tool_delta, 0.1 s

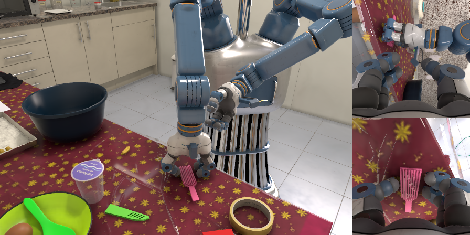R 24 452 535, -3 100 -4, 98 4 20, 38, tips 0 -31 108, 15 30 109, -15 30 110. L 101 353 651, -61 23 -76, -15 -97 -18, 34, tips 0 29 116, 15 -27 117, -15 -27 117. Camera 466, -1 48 88, 100 1 0

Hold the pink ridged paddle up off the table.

R500500500500500500499t500500500i500500501m500500500 L500500500500500500501t500500500i500500500m500500500
